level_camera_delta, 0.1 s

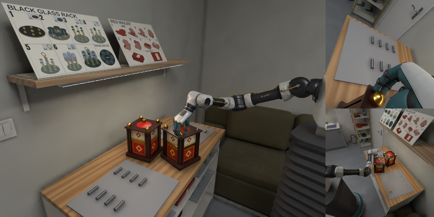R 113 485 951, 0 100 1, -81 0 -58, 29, tips 15 24 124, 24 69 126, 7 69 126, -10 40 66, -22 39 59. Base. Camera 724, 0 33 94, 100 0 0

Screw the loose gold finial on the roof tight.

R498499501499459500490t500505500i500493500m500496500r500500499l500500500 B500500500
